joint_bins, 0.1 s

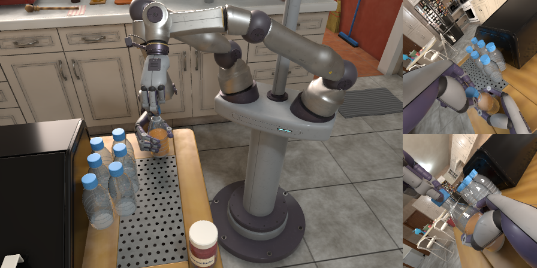R joints 30 39 140 -61 -75 70, 499 -229 893, 32 94 -9, 95 -32 0, 35, tips 16 25 136, 25 78 137, 6 75 138, -14 80 133. L joints -61 71 42 -47 84 91, 492 -253 997, 0 1 -100, -91 -41 0, 23, tips 17 -32 137, 24 -71 138, 5 -72 138, -11 -28 71. Camera 1101 208 1491, -70 -35 -62, -44 90 -1

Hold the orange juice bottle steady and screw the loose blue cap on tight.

128 128 128 128 128 128 49 128 128 128 128 128 128 128 128 128 128 128 128 128 128 128 128 128 128 21 128 128 128 128 128 128 128 128 128 128 128 128
